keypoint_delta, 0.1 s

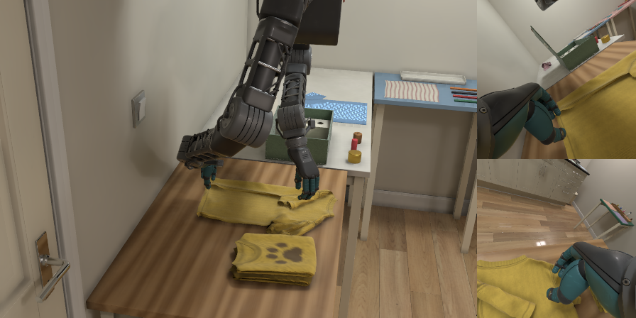R 209 867 1575, -11 98 17, 50 20 -84, 31, tips 15 24 125, 21 70 125, 4 70 125, -13 70 121. L -74 890 1665, 5 98 21, -20 21 -96, 26, tips 15 -26 124, 21 -67 125, 4 -68 125, -12 -67 121. Base. Camera 965, 1 44 90, 100 -2 0

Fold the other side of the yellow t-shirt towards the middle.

R485485479508506488513499477t500497500i500503500m500503500r500503500 L502485483494499476496506486t500500500i500499500m500500500r500499500
